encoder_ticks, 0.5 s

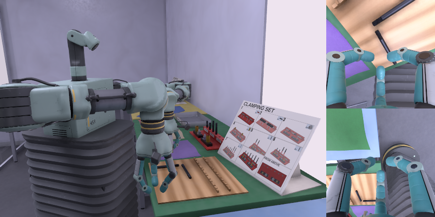R joints 110 53 -105 104 -112 106 20, 481 -302 160, 1 0 -100, -100 8 -1, 25, tips 0 -21 147, 18 11 147, -18 10 147. L joints 88 34 -89 129 124 -112 -108, 376 120 83, 3 2 -100, 50 -87 0, 27, tips 0 22 132, 18 -11 132, -19 -11 132. Torso joints 302. Base. Camera 707 -835 486, -34 92 -20, 94 34 -3
3299,2654,851,3231,769,3258,2271,25,0,-21,147,18,11,147,-18,10,147,3054,2435,1033,3517,3459,769,817,27,0,22,132,18,-11,132,-19,-11,132,302,0,0,2048

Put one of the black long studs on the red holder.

3299,2654,851,3231,769,3258,2271,26,0,-21,147,19,10,147,-18,10,147,2973,2423,1021,3507,3377,787,807,27,0,21,132,19,-11,132,-19,-11,132,302,0,0,2048
